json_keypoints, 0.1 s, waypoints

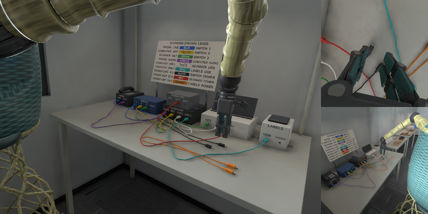R 739 -476 858, 1 0 -100, -97 -23 -1, 36. Base. Camera -67 -806 1188, 73 62 -27, 66 -75 4
{"arm": {"points": [737.1, -475.8, 978.3, 765.8, -469.4, 858.7, 711.3, -482.0, 858.0]}, "base": [0.0, 0.0, 0.000]}

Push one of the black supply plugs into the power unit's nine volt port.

{"arm": {"points": [741.6, -467.0, 965.6, 766.5, -463.5, 845.9, 719.5, -470.3, 845.3]}, "base": [0.1, 0.0, 0.001]}
